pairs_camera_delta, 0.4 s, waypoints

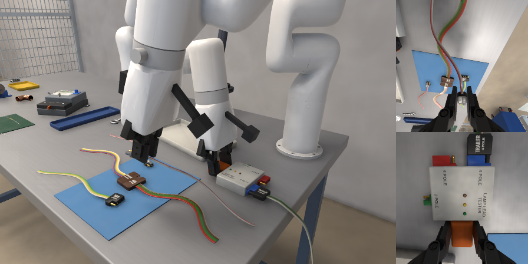R 52 73 660, 13 95 29, -65 30 -70, 38. L -91 23 481, -21 85 49, -48 34 -81, 16. Camera 356, 0 -92 -39

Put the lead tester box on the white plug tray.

R: position x=+0 y=-1 z=+0 rotation rx=+0.0 ry=+0.0 rz=-0.1 grip=-38 | L: position x=+0 y=+0 z=+0 grip=-16
